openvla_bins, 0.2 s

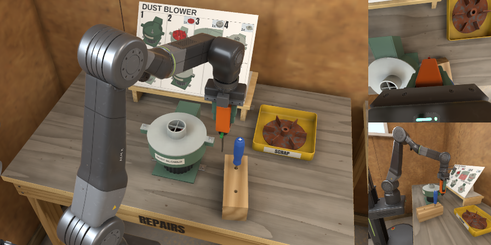R 119 -17 1157, 3 72 70, 96 17 -22, 42. Base. Camera 997, -3 -71 -70

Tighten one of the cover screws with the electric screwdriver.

115 130 127 128 128 128 74 128 128 128
